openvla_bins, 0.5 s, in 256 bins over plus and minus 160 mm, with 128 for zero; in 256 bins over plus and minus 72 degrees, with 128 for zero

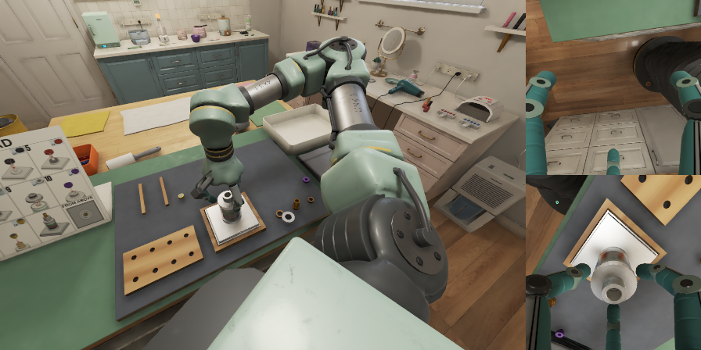R -92 60 532, 0 71 71, -60 -57 56, 64, tips 0 -40 147, 34 20 146, -34 20 147. L -490 303 106, 0 71 71, 63 -55 55, 142, tips 0 82 147, 71 -41 147, -71 -41 147. Base. Head -51 45. Camera 552, 0 -71 -71

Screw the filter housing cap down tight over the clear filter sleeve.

128 129 129 128 106 106 114 128 128 128 128 128 128 128 128 128 128 128 128 128 128 128 255 128 128 128 128 128 128 128 128 128 128 128 128 128 128
